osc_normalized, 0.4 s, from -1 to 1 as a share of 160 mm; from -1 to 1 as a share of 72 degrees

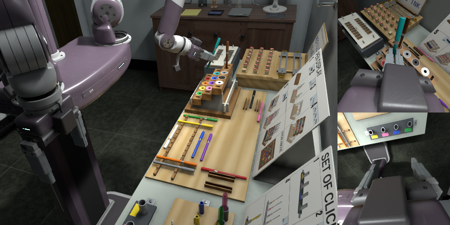R 250 -341 1095, 0 0 -100, 0 -100 0, 94. L 360 416 994, 63 59 -51, 65 -76 -7, 8. Base. Camera 612 -634 1459, -33 76 -56, 93 35 -8

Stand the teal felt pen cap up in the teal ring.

[0.005, 0.004, 0.000, 0.000, 0.000, 0.000, -1.00, 0.154, 0.173, -0.107, -0.014, -0.045, 0.032, 1.00, 0.000, 0.000, 0.000]
